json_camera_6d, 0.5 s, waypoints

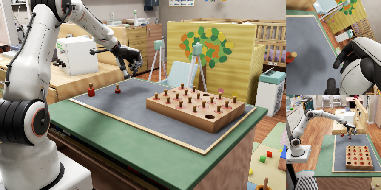R -51 -97 1343, 38 89 25, 41 -40 82, 17, tips 24 40 154, 25 94 157, 9 62 105, -14 57 94, -30 55 84. Base. Camera 494, -3 -94 -35
{"arm": {"position": [-0.051, -0.097, 1.343], "rotation": [-0.831, 0.209, 0.516, 0.409, -0.400, 0.820], "gripper": 0.017, "thumb": [0.024, 0.040, 0.154], "index": [0.025, 0.094, 0.157], "middle": [0.009, 0.062, 0.105], "ring": [-0.014, 0.057, 0.094], "little": [-0.030, 0.055, 0.084]}, "base": [0.000, 0.000, 0.000]}

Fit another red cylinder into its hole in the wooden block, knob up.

{"arm": {"position": [-0.135, -0.078, 1.398], "rotation": [-0.895, 0.255, 0.367, 0.240, -0.420, 0.875], "gripper": 0.017, "thumb": [0.024, 0.040, 0.154], "index": [0.025, 0.094, 0.157], "middle": [0.009, 0.062, 0.105], "ring": [-0.014, 0.057, 0.094], "little": [-0.031, 0.056, 0.084]}, "base": [0.000, 0.000, 0.000]}
